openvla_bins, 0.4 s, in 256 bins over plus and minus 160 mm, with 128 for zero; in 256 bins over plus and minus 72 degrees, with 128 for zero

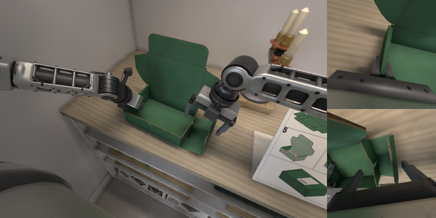R 128 43 491, -18 58 79, 85 49 -17, 109. L -101 -22 628, 28 19 94, 87 36 -33, 9. Base. Head 24 48. Camera 476, 0 -67 -74

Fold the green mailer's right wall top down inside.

126 150 154 136 118 137 253 128 128 128 128 128 128 15 128 128 128 128 128
